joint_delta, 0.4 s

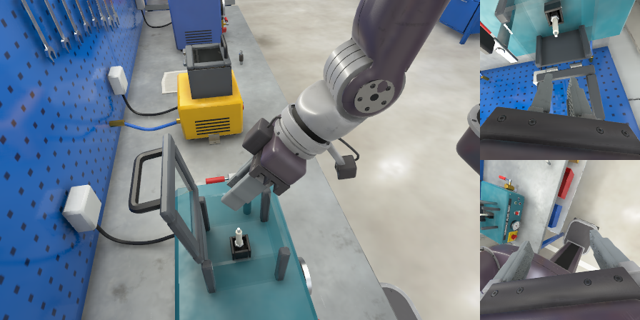R joints -17 -8 -7 147 34 38 143, 273 -42 1379, 12 40 -91, 50 -81 -29, 94. L joints 84 6 42 121 0 -26 -17, 100 564 1221, 7 60 -80, -92 35 18, 27. Torso joints 997. Camera -150 596 1547, 69 -11 -72, -17 -99 -1

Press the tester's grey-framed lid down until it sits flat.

R500500500500500500500500 L503453361485468759257500
